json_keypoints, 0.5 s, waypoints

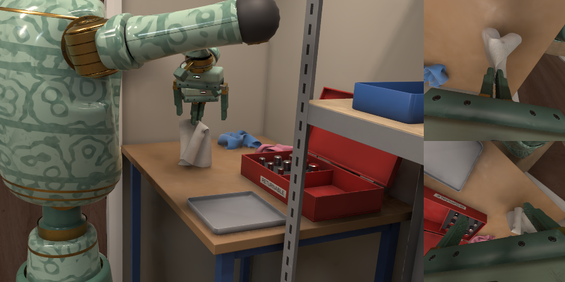R 345 -91 221, 16 19 -97, -77 64 0, 110. L 422 135 148, 0 24 -97, -100 0 0, 6. Base. Camera -108 -1176 449, 40 88 -25, 92 -40 5
{"right": {"points": [325.9, -113.7, 337.3, 395.0, -132.6, 221.2, 295.5, -49.0, 221.1]}, "left": {"points": [421.7, 106.1, 264.3, 408.8, 135.4, 147.9, 435.3, 135.5, 148.0]}, "base": [0.0, 0.0, 0.000]}

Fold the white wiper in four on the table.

{"right": {"points": [326.0, -113.9, 337.2, 395.2, -132.8, 221.1, 295.6, -49.1, 221.0]}, "left": {"points": [439.5, 72.3, 295.6, 427.2, 101.8, 179.3, 452.2, 101.9, 179.4]}, "base": [0.0, 0.1, 0.000]}
